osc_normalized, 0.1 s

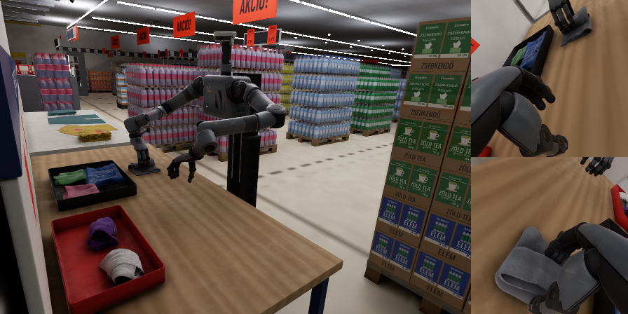R 538 -85 47, 0 -5 -100, 2 100 -5, 63, tips 17 7 124, 27 87 125, 6 87 124, -16 86 121. L 514 345 95, 6 -12 -99, -48 87 -13, 52, tips 17 -13 124, 27 -81 125, 6 -81 125, -16 -81 121. Base. Camera 1034 1365 537, -59 -75 -29, -79 61 4

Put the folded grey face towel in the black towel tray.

[-0.002, 0.024, 0.004, 0.020, 0.007, -0.004, -0.27, 0.000, 0.019, 0.006, 0.000, 0.000, 0.000, 0.000, -0.002, -0.006, 0.000, 0.000, 0.000, 0.000, 0.000, 0.000, 0.000, 0.000, 0.000, -0.08, 0.000, 0.000, 0.000, 0.000, 0.000, 0.000, 0.000, 0.000, 0.000, 0.000, 0.000, 0.000, 0.000, 0.000, 0.000]
